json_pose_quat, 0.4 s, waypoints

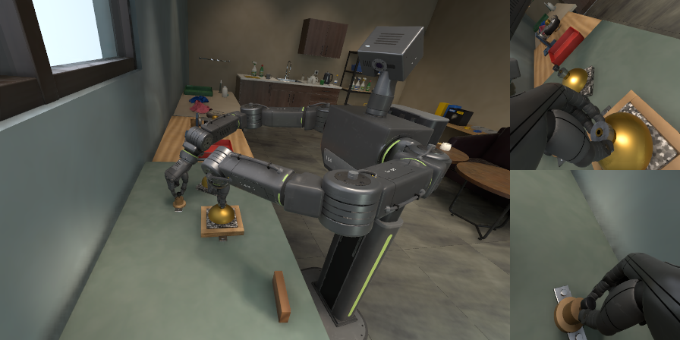R 649 -131 49, 0 1 -100, 87 50 0, 4, tips 13 27 104, 13 50 105, 5 38 53, -9 36 47, -18 35 43. L 522 -14 84, 1 2 -100, 17 98 2, 19, tips 15 -25 104, 20 -57 105, 4 -55 105, -8 -34 48, -18 -34 44. Base. Camera 645 559 512, -32 -83 -46, -95 30 11
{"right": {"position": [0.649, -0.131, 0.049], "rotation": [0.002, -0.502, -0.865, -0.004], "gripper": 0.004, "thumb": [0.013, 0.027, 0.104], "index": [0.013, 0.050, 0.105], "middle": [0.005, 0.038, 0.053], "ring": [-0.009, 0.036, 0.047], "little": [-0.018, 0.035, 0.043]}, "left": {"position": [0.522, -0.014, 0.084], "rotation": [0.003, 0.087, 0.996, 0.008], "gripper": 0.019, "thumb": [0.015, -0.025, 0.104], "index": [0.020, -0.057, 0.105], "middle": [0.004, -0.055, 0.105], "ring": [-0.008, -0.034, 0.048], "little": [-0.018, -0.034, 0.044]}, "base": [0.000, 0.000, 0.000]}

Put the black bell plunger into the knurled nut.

{"right": {"position": [0.649, -0.132, 0.049], "gripper": 0.000, "thumb": [0.014, 0.041, 0.100], "index": [0.016, 0.035, 0.100]}, "left": {"position": [0.519, -0.016, 0.085], "rotation": [-0.001, 0.309, 0.951, 0.001], "gripper": 0.020, "thumb": [0.015, -0.023, 0.104], "index": [0.021, -0.058, 0.105], "middle": [0.005, -0.057, 0.105], "ring": [-0.008, -0.034, 0.049], "little": [-0.017, -0.034, 0.044]}}
